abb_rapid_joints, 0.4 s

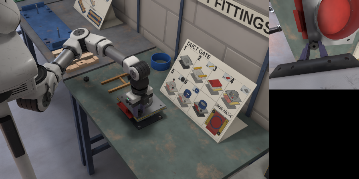R joints -40 97 83 121 81 92 0, 620 -152 102, 0 0 -100, 99 14 0, 29. Torso joints 630. Base. Camera 88 -928 1030, 42 64 -65, 84 -54 1
MoveAbsJ [-39.5,97.1,83.5,121.4,80.7,91.7,-0.3], vmax, fine, tool0;
g_MoveTo 28.6;
Set_torso [629.8];
Set_base [0.0,0.0,0.0];

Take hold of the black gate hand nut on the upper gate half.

MoveAbsJ [-39.1,93.7,81.5,121.3,82.4,95.2,56.3], vmax, fine, tool0;
g_MoveTo 20.6;
Set_torso [629.0];
